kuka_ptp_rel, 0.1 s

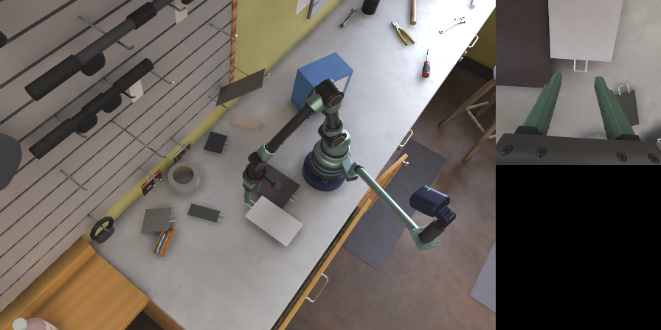R joints -13 12 127 41 67, 327 75 96, 1 0 -100, 81 59 1, 47. Camera 598 712 1448, -18 -48 -86, -96 26 6

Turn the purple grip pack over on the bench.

PTP_REL {A1 0.09, A2 0.33, A3 -0.23, A4 0.22, A5 -0.40}
